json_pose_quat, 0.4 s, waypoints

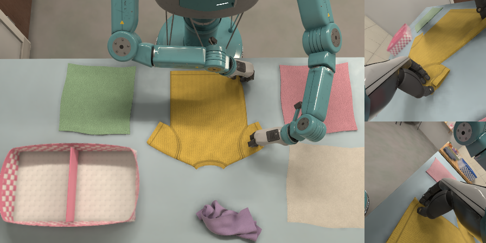R 378 113 795, 0 -2 -100, 0 100 -2, 11, tips 15 32 124, 21 57 126, 4 59 125. L 609 180 796, 0 0 -100, -14 99 0, 18, tips 15 -30 124, 21 -63 125, 4 -62 125. Base. Camera 843 -85 2042, -23 0 -97, 0 100 0
{"right": {"position": [0.378, 0.113, 0.795], "rotation": [0.001, -0.001, -1.000, 0.008], "gripper": 0.011, "thumb": [0.015, 0.032, 0.124], "index": [0.021, 0.057, 0.126], "middle": [0.004, 0.059, 0.125]}, "left": {"position": [0.609, 0.180, 0.796], "rotation": [0.001, -0.070, 0.998, 0.000], "gripper": 0.018, "thumb": [0.015, -0.030, 0.124], "index": [0.021, -0.063, 0.125], "middle": [0.004, -0.062, 0.125]}, "base": [0.000, 0.000, 0.000]}

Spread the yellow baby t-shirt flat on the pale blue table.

{"right": {"position": [0.380, 0.109, 0.793], "rotation": [0.002, -0.002, -1.000, 0.000], "gripper": 0.000, "thumb": [0.015, 0.039, 0.124], "index": [0.021, 0.048, 0.125], "middle": [0.004, 0.051, 0.125]}, "left": {"position": [0.609, 0.176, 0.792], "rotation": [0.000, -0.072, 0.997, 0.001], "gripper": 0.005, "thumb": [0.015, -0.037, 0.124], "index": [0.021, -0.056, 0.125], "middle": [0.004, -0.054, 0.125]}}
